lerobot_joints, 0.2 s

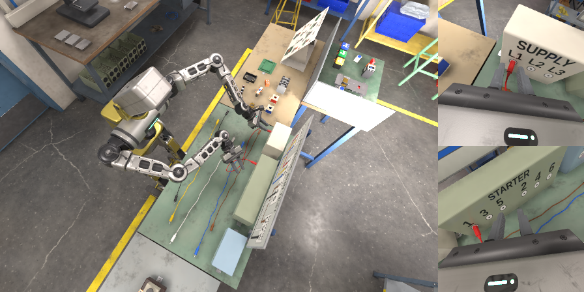R joints 76 -12 -86 64 19 -100 -84, 571 60 111, 75 -36 -56, -44 -90 0, 27. L joints 100 65 -122 98 27 -39 -94, 596 394 85, 82 16 -56, 19 -98 0, 26. Torso joints 405. Base. Camera 589 -338 1154, -16 40 -90, 89 46 5
{"right_j1.pos": 76.1, "right_j2.pos": -12.2, "right_j3.pos": -85.8, "right_j4.pos": 64.4, "right_j5.pos": 19.2, "right_j6.pos": -100.2, "right_j7.pos": -83.6, "right_grip.pos": 25, "left_j1.pos": 100.1, "left_j2.pos": 65.0, "left_j3.pos": -121.8, "left_j4.pos": 98.4, "left_j5.pos": 26.8, "left_j6.pos": -39.0, "left_j7.pos": -94.4, "left_grip.pos": 24, "t1.pos": 405.1, "forward.pos": 0.0, "left.pos": 0.0, "turn_left.pos": 0.0}

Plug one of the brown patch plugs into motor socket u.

{"right_j1.pos": 75.6, "right_j2.pos": -9.6, "right_j3.pos": -84.5, "right_j4.pos": 64.8, "right_j5.pos": 19.1, "right_j6.pos": -106.3, "right_j7.pos": -79.8, "right_grip.pos": 27, "left_j1.pos": 99.5, "left_j2.pos": 63.0, "left_j3.pos": -119.9, "left_j4.pos": 101.3, "left_j5.pos": 26.7, "left_j6.pos": -50.9, "left_j7.pos": -88.1, "left_grip.pos": 25, "t1.pos": 405.1, "forward.pos": 0.2, "left.pos": 0.1, "turn_left.pos": 0.0}
